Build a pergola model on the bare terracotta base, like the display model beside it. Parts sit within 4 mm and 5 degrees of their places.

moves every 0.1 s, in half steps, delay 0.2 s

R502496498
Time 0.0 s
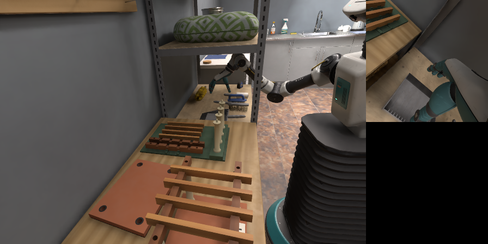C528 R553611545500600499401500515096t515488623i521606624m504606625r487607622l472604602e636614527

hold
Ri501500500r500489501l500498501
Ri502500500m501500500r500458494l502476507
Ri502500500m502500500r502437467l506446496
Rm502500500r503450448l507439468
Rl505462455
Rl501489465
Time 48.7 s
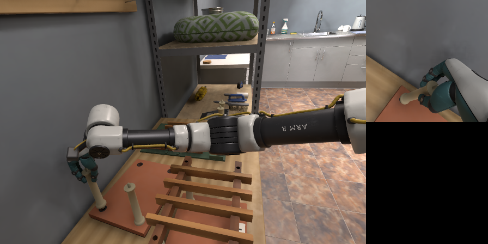C528 R420604359499600500403499526014t515530624i524557625m506561625r490543556l478542551e524569351

R504502501
R502504499501502502500
R504508499
R503508497
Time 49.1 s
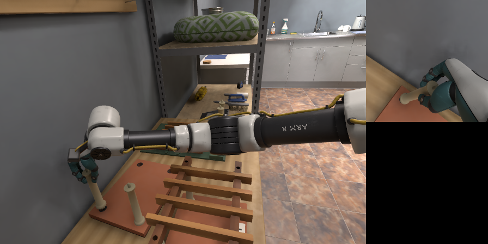C528 R420605360499600501403499526014t515530624i524557625m506561625r490543556l478542551e525569351

R504506499
R504506499
R504506499
R504506499
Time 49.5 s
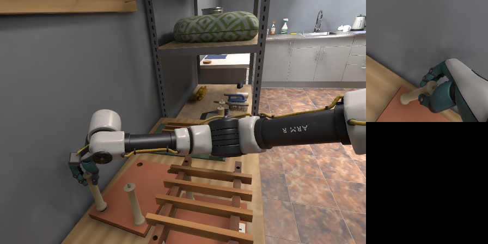C528 R420607359498600501404498527014t515530624i524557625m506561625r490543556l478542551e525570351

R504506499
R504508499
R504506499
hold
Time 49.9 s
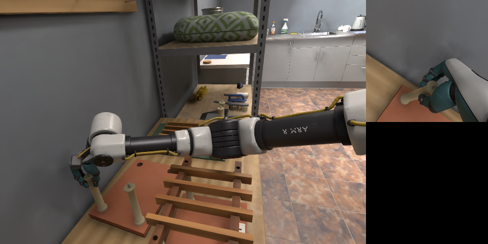C528 R420609359498600501404498527014t515530624i524557625m506561625r490543556l478542551e525571350

hold
R502496499500500500500
hold
hold
hold
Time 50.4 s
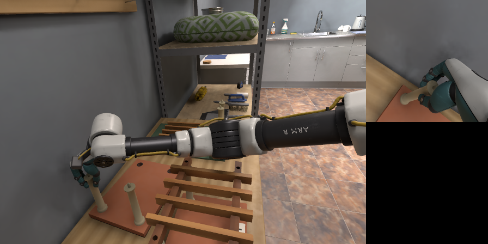C528 R419609360498600501404498527014t515530624i524557625m506561625r490543556l478542551e525571350

hold
Rt501510498i499495498m500495498
Rt500503499i500498499m500498499
Rt500499500i500501500m500501500
Rt500497500i500504500m500503500
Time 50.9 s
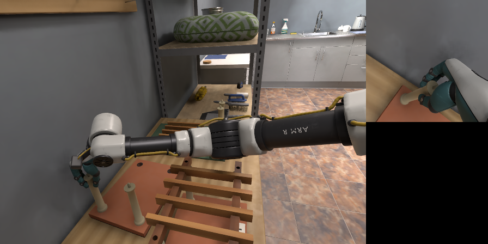C528 R419609360498600501404498527014t515530624i524557625m506561625r490543556l478542551e525571350

Rt500495500i500507500m500506500
Rt500491500i500512500m500510500r500499502l500500503
Rt500496500m500507500r500498506l501498505
Rm500503500r500498504l501497505
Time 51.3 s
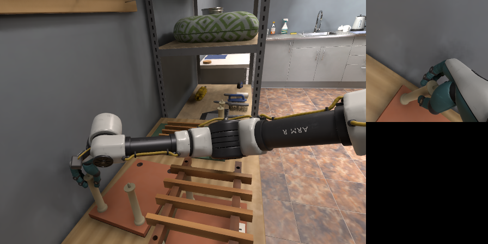C528 R419609360498600501404498527024t515526624i524563625m506566625r490543556l478542551e525571350

Ri500501500r500498506l501498504
Rt500501500r500499505l500500503
Rl500500502
R504496499l500500502
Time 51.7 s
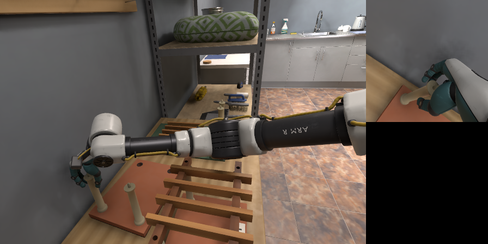C528 R419609360498600501404498527033t515523624i524571625m506571625r490540562l479539557e525571350

Rr500500501
Rt500499500i500502500m500501500
R504488499t500494500i500506500m500506500
R506476498
R506452498
R506430498
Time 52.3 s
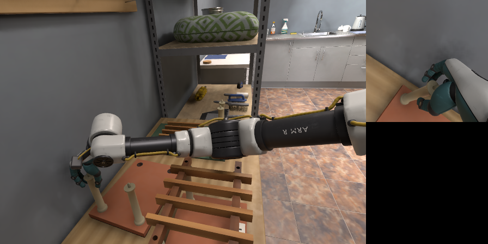C528 R419609360498600501404498527036t515522624i524573625m506572625r490540566l479539559e525571350

R505422482500496500500
R510434454500490500500
R514454422499486498500
R518476400499482498500
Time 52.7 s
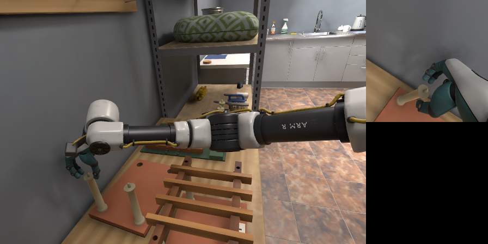C528 R420598359498600501404498526044t515517624i524576625m506577625r490540566l479539559e524567352

R518490391499482498500
R517494398499482498500
R514494415499484496500
R511494435499488496500
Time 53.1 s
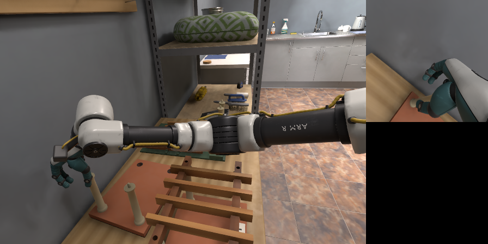C528 R422592341498600501401498515044t515517624i524576625m506577625r490540566l479539559e524570350

R508494461499492498500
R505496482
hold
hold
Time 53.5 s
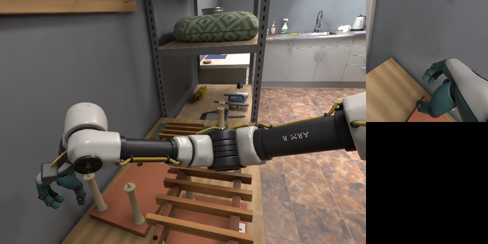C528 R424592327500600500400500507044t515517624i524576625m506577625r490540566l479539559e521574343

B500500499
B498499493
B495497482
B492494469
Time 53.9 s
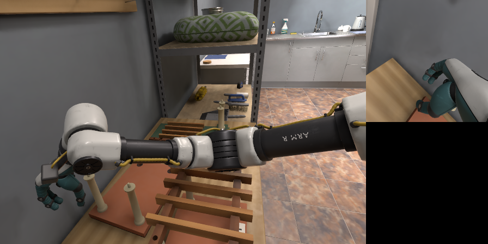C528 R424592327500600500400500506044t515517624i524576625m506577625r490540566l479539559e521575342

B488492458
B485490447
B482488438
B480487429
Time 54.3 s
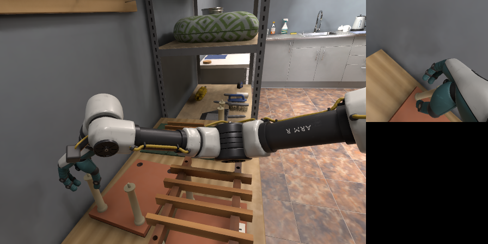C528 R431592344500600500401500514044t515517624i524576625m506577625r490540566l479539559e529574353

B479486424
B477486419
B477485417
B476486417
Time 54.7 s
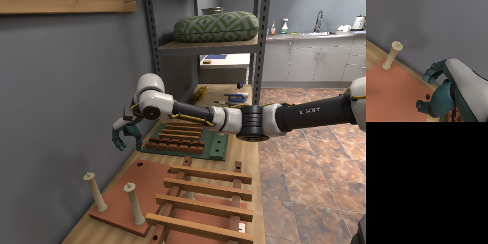C528 R457592392500600500406500535044t515517624i524576625m506577625r490540566l479539559e559574381

B477486419
B479487424
B481487430
B483489438
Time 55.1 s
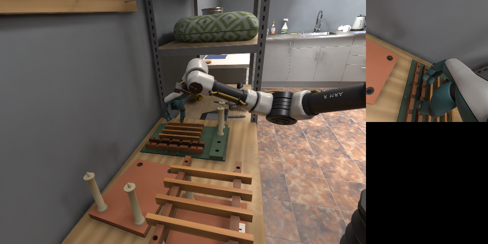C528 R491592429500600500416500554044t515517624i524576625m506577625r490540566l479539559e584574396

B485490448
B488492457
B492494470
B495497482
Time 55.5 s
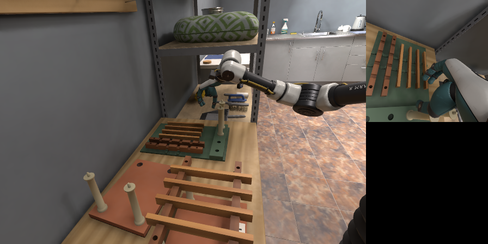C528 R527592456500600500427500568044t515517624i524576625m506577625r490540566l479539559e611575406

hold
hold
hold
hold
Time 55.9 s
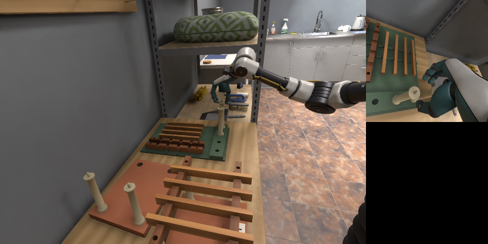C528 R540592463500600500431500573044t515517624i524576625m506577625r490540566l479539559e621575408

hold
hold
hold
hold
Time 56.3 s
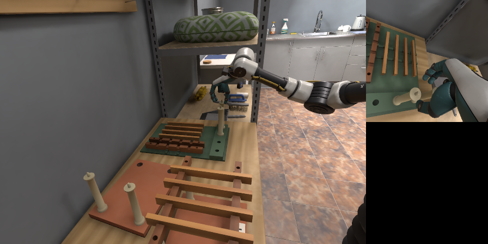C528 R539592463501600500431500572044t515517624i524576625m506577625r490540566l479539559e621575408

R501516491
R501536487
R501556487
R501558494
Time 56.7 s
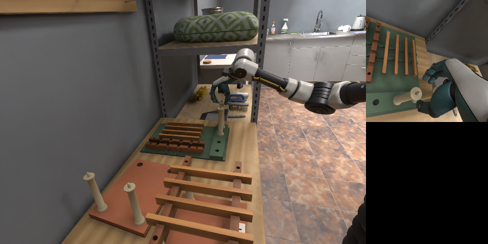C528 R539594463500600500431500572044t515517624i524576625m506577625r490540566l479539559e621575408

R502556497
R502542497
R502522497
hold
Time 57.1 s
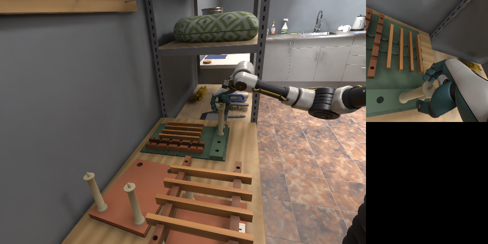C528 R539606462500600500431500572044t515517624i524576625m506577625r490540566l479539559e624579406

R501498498
Rt500506500i500495500m500495500
hold
Ri500495500m500495500
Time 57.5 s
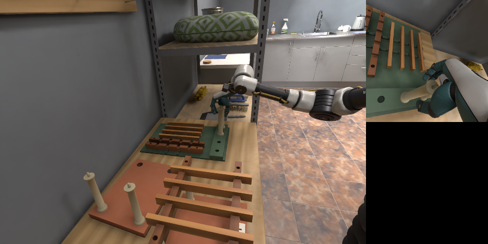C528 R539608462500600500431500572044t515517624i524576625m506576625r490540566l479539559e624581405

Rt500504500i500495500m500495500
Rt500504500i500495500m500495500
Ri500495500m500495500
Rt500504500i500495500m500495500
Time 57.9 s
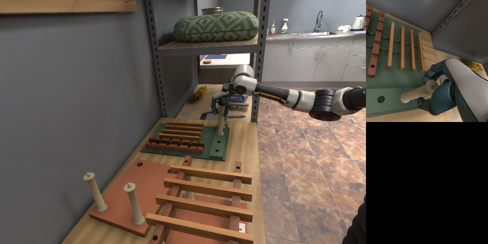C528 R539608462500600500431500572030t515524624i524569625m506569625r490540566l479539559e624581405

Rt500504500i500495500m500495500
Rt500504500i500495500m500495500
Rt500504500i500495500m500495500
Rt500502500i500495500m500499500
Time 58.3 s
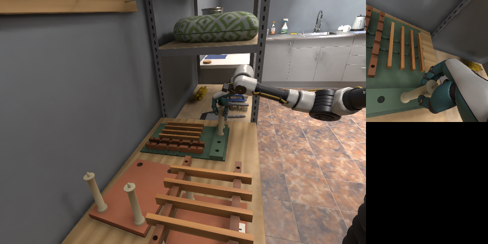C528 R539608462500600500431500572019t515529624i524563625m506563625r490540566l479539559e624581405

Rt500499500i500494500
Rt500505499i499498499m500497499
Rt501511497i499497498m500494498r500500498l500500498
Rm500495498r500500497l501500497
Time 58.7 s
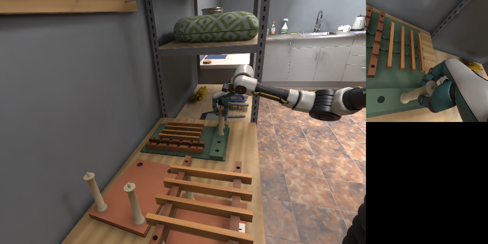C528 R539608462500600500431500572017t515528625i524558626m506562626r490540566l479539559e624581405

Rt501511497i499496499
Ri499495499m500495498r500500497l501501497
Rt501511497r500500497
Ri499495498m500494498l500500498
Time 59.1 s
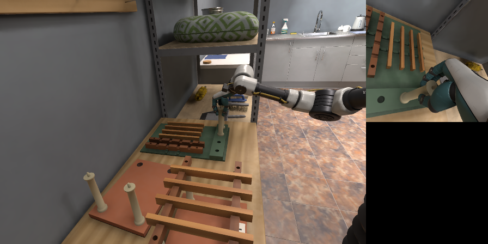C528 R539608462500600500431500572014t515530624i524559626m506561625r490540563l479539557e624581405

Rr500500497l500500498
Rt501512497l500500498
Rm499494497r500501497l500501498
R499496497l500501498
Rm499493497
